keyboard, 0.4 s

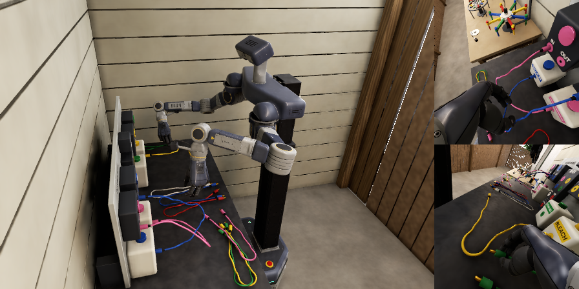R -271 965 1642, 19 98 -1, 17 -5 -98, 8, tips 14 34 124, 24 57 126, 5 57 125, -10 40 59, -21 40 53. L -99 757 942, -37 89 28, -34 -41 85, 24, tips 15 -27 124, 24 -66 125, 6 -66 125, -10 -40 66, -21 -39 59. Base. Camera 1014, 1 51 86, 100 -2 0

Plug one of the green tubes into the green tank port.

R> r17 x8 ring 0 1 -1 little 0 1 -2
